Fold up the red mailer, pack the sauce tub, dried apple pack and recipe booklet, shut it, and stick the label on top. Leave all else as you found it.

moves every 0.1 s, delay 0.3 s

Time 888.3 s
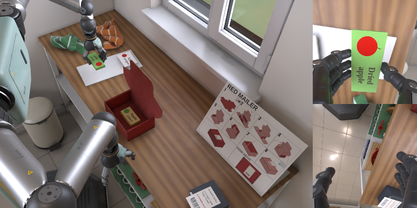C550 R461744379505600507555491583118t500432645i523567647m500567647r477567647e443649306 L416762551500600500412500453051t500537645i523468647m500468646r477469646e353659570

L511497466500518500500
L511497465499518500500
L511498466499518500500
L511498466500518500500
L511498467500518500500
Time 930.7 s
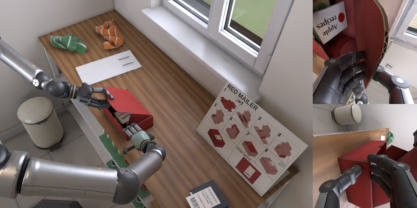C550 R467775441446541574475409533015t500485645i523514647m500518648r477517647e474689336 L446743465593538505535410526000t500511643i523493646m500495645r477498645e318688500

Rm500492498r500494499
R498504499m500492498r500493499 L501498500500500500500
R498506499m500491498 L508490505497500504500
R498507499m500490497r500492498 L514482509494500508500
L515482511497500505500
R498507499m500489497r500491498 L513486509501500499500
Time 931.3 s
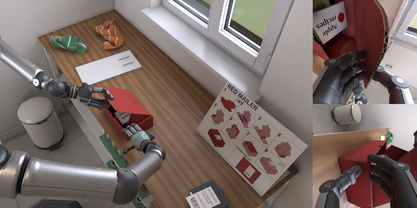C550 R467775441446541574475409532015t500485645i523514647m500517647r477517647e473689336 L447741465592540505537411527000t500511643i523493646m500495645r477498645e319686501

R498508499m500488497r500490497 L511489508504500495500
L510491507505500493500
Rm500487496r500489497 L505496503507500489500i500517492
Rm500486496r500489497 L500501500510500486500e501519493
Rr500488497 L497503498511500484500
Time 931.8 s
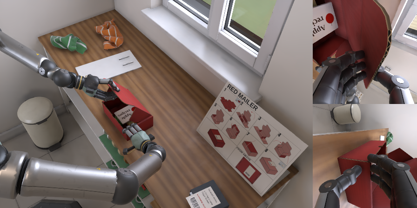C550 R467775441446540574475409532015t500485645i523514647m500517647r477517647e473690336 L454735470592539505536411527000t500511643i523492646m500495645r477499645e322682502

Rm500485495r500488496 L497504498511500484500m500512495r500511495
R498507498r500487496 L494506497509500488500
Rm500484495 L493509496507500491500
Rm500484495r500487496 L493512496
R498508498m500484495r500487496 L494514496
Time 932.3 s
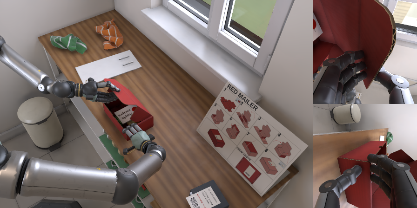C550 R467775441446540574475409531014t500485645i523514647m500516647r477516647e473690336 L453737469598515510514402510000t500512644i523491646m500495645r477499645e322694497

Rm500484495r500487496 L497515498
Rm500484495r500487496 L499517499500500501500
L501518500499500502500
L502520501498500503500t500480489i500511495m500508496r500509495
Rm500484494 L502519501498500504500t500493497i500502499m500502499r500503498
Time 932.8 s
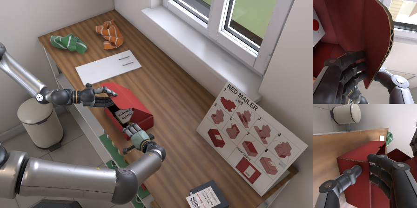C550 R467774442446541574474409532013t500484645i523514647m500515647r477514647e473690337 L450743467599510510509401507000t500512644i523494645m500496645r477499645e322699494

Rt500501500 L502517501497499505500t500501500i500496501m500499500r500502499
L502515501497499506500i500495501m500499500r500503499
Rr500487495 L501513500496500506500i500495501m500499500
R498509497 L500511499496500506500t500499500m500498500r500503498
R498508497t500501500 L500511498496499506500t500499500i500496500m500497500r500502497e504495502
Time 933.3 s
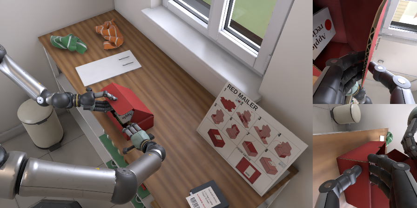C550 R467774442446540574475409532013t500484645i523514647m500514647r477514647e473690337 L449750467598516510515402511001t500515644i523495645m500496645r477494647e322701493

L501511499495498507500t500504501i500492501m500491501r500497498
Rt500502500 L502512500495498509500t500502501i500495501m500493501r500498497
Rm500484493 L503512500495498510500t500506501i500493501m500491501r500493497
L503511500495497510500t500504501r500494498
L503510500494497511500t500507501i500493501m500492501r500490499
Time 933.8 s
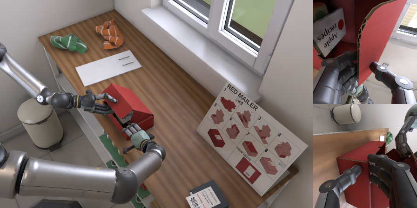C550 R467774442446541574474409532012t500484645i523514647m500514647r477514647e473689337 L448754466596526510524405518013t500520644i523487646m500489646r477487647e323699494

Rr500488496 L502508499494496512500t500505500r500492499
L502507500495495513500t500507499i500493500m500492500r500492499
Rr500489496 L501506499495495514500t500506500r500497501
L498500497494495516500t500508500i500493500m500493500r500496502
Rt500503499 L495493495493495519500t500510500i500491500m500492500r500494502
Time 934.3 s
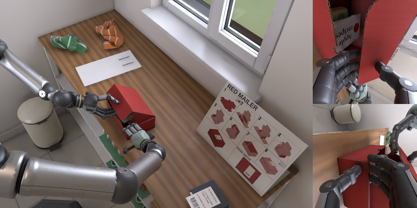C550 R467774442447541574474409532012t500484645i523514647m500514647r477513646e473689337 L449758466589544514539412529033t500530645i523479647m500479647r477476645e325696496

L492487494493495520500t500513499i500490500m500490500r500492501e521476507
L490483493493496520500t500515499i500489500m500489500r500490500e531467507
Rr500489497 L489479493493496521500t500517499i500489500m500488500r500489500e541460503
L488475494492495523500t500514499i500491500e545461497
Rt500503499 L496468501494494524500t500504500r500495500
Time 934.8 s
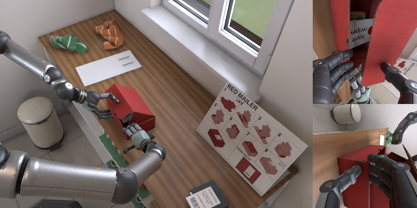C550 R467774442447541574475409532012t500484645i523514647m500514647r477513646e473689336 L445754462570570513560432543060t500544644i523466647m500467647r477466647e334685499

L509461509496494524500t500495501e555451484
Rt500502499r500489497 L519461516496495524500t500491501i500499500e557439477
L524467519497496524500t500491501e553442469
L525478519497497520500e551458461
Rt500501499m500483493 L523492517497498516500e546474458
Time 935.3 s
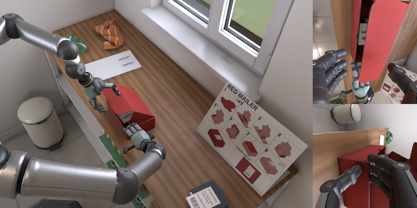C550 R467774442447541574475409532011t500485645i523514647m500514647r477513647e474689336 L447738464534594508577467555074t500550644i523458647m500458647r477458647e360660493

L520504516498498514500t500498500e543488454
R497508497 L514502512499499508500e531496464
Rr500490496 Le513498483
Rt500499501 L499499503500499500500
Rt500498501m500483492
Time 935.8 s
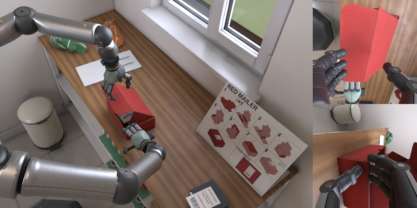C550 R467774442446540574475409531010t500487644i523514647m500514647r477513647e473689336 L459733472506600504581493558069t500545645i523458647m500458647r477458647e382647472

hold
Rt500498501
Rr500491497
Rt500497502
Rm500484493 L499501501
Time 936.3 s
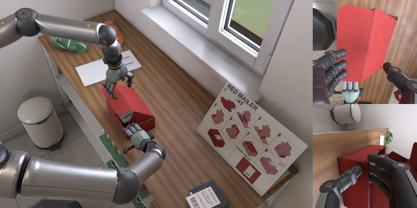C550 R467774442447541574474409532010t500486644i523514647m500513646r477513646e473689336 L459733472506600504581493559069t500545645i523458647m500458647r477458647e383647472

hold
Rt500497501
Rr500491498
hold
Rr500492498 L497502501500501501500
L495511501498505503500e506502492
L493520501497508504500e508503489
Rt500500501 L493522501498507503500e506506492
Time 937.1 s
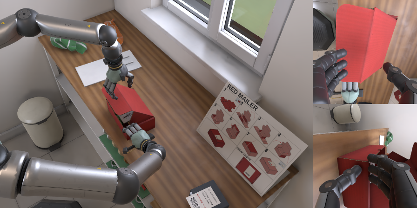C550 R467774442446541574475409532012t500484645i523514647m500513646r477513646e473689336 L459733473506600504581493559069t500545645i523458647m500458647r477458647e383647471

Rt500501500 L494524500499504501500e503507496
Rt500502499 L496524501501501497500
L498522501504500493500t500498500i500502500m500501500r500501500
L500515502507500488500t500496500m500502500r500502500
L501511501508500486500t500491500i500505500m500505500r500505500
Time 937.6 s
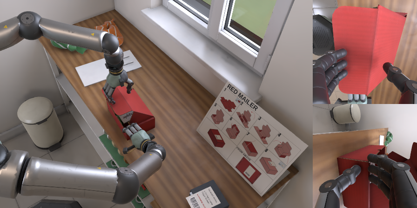C550 R467774442446540574475409532013t500483646i523514647m500514646r477513646e473689336 L456745473501600501586498550069t500545645i523458647m500458647r477458647e384650470

Rt500501499 L502508502506500488500t500484498i500509499m500509499r500509499
Rr500493498 L504508503504500492500t500485498i500509499m500510499r500510499
Rt500501499 L506508504502500496500t500490498
Rt500501500 L507508504501500498500t500495500i500508500m500508500r500508500
L506507504502500497500t500501501i500506500m500506500r500506500
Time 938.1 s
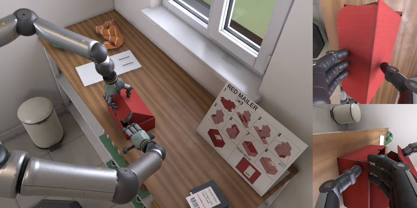C550 R467774442447541574475409532012t500485645i523514647m500514646r477513646e473689336 L457752474521597512584476549054t500534644i523462646m500463646r477463646e376652480

Rt500500501 L505506503502500496500
L503503502501500497500i500502500m500503500r500503500
Rr500493498 Lm500501500r500501500
Rt500499500 Lm500501500
Lt500499500
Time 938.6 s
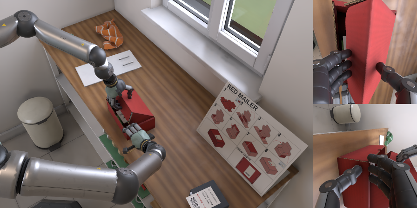C550 R467774442447541574475409532011t500485645i523514647m500514646r477513646e473689336 L460755475527595516582469548044t500530644i523468646m500469646r477469646e376654480

L500501501501500499500
R498506495 L500502501
R501501490t500499501 L499503500501500498500i500501500r500501500
R508492479498500500500r500494498 L499504500501500497500t500501500
R514485471498502500500 L498506500503500496500t500502500
R511482476498508502500m500505503r500502501 L495509497505500492500t500502501m500500501
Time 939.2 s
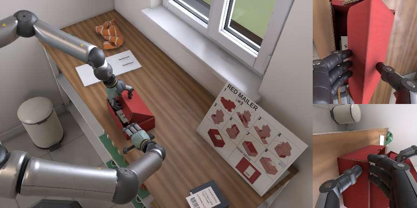C550 R467774441446541574475409532010t500485645i523514647m500513646r477513646e474688335 L460755475528595517582467548044t500530644i523468646m500469646r477469646e375654481

R506485482497513504500m500512505r500505502 L492512496506500489500t500502501r500500501
R502488486496516504500t500501499m500512505r500505502 L491512496506500490500i500501501
R501488489496517504500t500499499i500501500m500509503r500505501 L492511497504500493500m500501500
R499488489496517504500t500496499i500505500m500509501r500507500 L493510498502500496500r500501500
R498489490496517504500t500492500i500508500m500510501r500509500 L494510498t500499500i500501500
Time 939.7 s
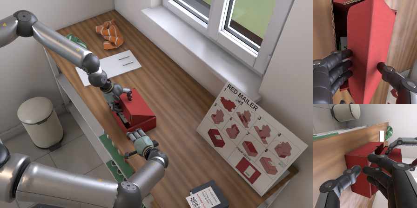C550 R473767429456543579484410540006t500484646i523514647m500508645r477511646e475681317 L459759474540588524576453544047t500533645i523468646m500468647r477468647e371658485

R498490493496517504500t500492500i500508500m500509500r500509500 L494508498499501503500t500499500i500501500
R497492494496518504500r500506500e497494484 L495505499496501507500t500501500i500499500m500499500r500499500
R497493495496518504500 L497503500494500510500i500499500
R497492495496517504500t500498500 L497502500492500513500i500498499m500498499r500498499
R498492495496517504500 L497502499492500514500
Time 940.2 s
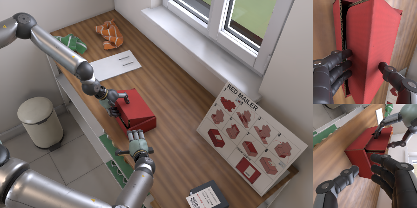C550 R473761424480547586505413549026t500478645i523521647m500521647r477521647e472678303 L456764473542587525576451543050t500536645i523468647m500468647r477468647e370660485

R498493495496517504500 L496503499492500515500m500499500
R497492495496517504500 L496503499492500515500r500499500
R497492495496517504500 L496504498492500514500
R496492496496518504500 L494504498492500514500
R497492496496518504500 L493504497492500514500t500498499
